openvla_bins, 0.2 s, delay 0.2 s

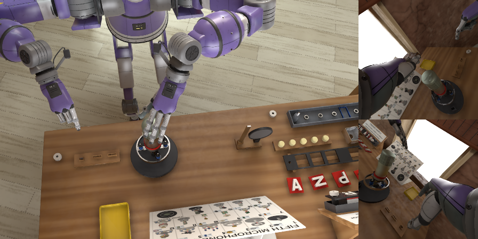R -337 -6 1014, 8 62 78, 48 66 -58, 51, tips 15 2 124, 15 91 126, 6 44 74, -10 41 66. L -47 -18 962, -2 46 89, 41 -80 43, 30, tips 59 -101 76, 27 -141 99, 4 -151 105, -17 -139 104. Base. Camera 1147, 3 -46 -89

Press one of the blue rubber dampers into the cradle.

128 128 128 128 128 128 135 128 128 128 128 128 128 128 128 128 128 128 128 128 128 128 128 128 128 0 115 137 133 129 134 132 128 155 91 132 169 92 128 128 128
